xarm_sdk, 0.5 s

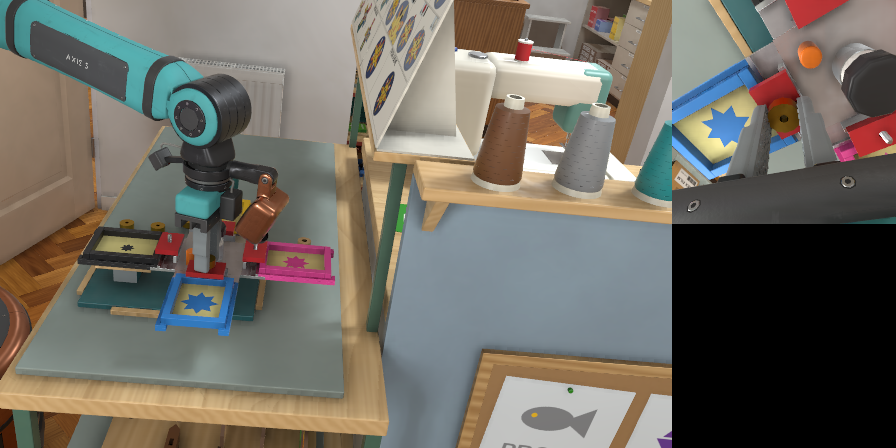R 676 -478 109, 0 0 -100, 44 90 0, 23. Camera 641 -1324 620, 22 86 -46, 97 -19 11
arm.set_servo_cartesian([676.3, -477.7, 108.7, 179.9, 0.1, 154.1])
arm.set_gripper_position(180)

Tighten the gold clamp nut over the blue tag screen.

arm.set_servo_cartesian([676.2, -477.5, 109.0, 179.9, 0.0, 81.1])
arm.set_gripper_position(0)
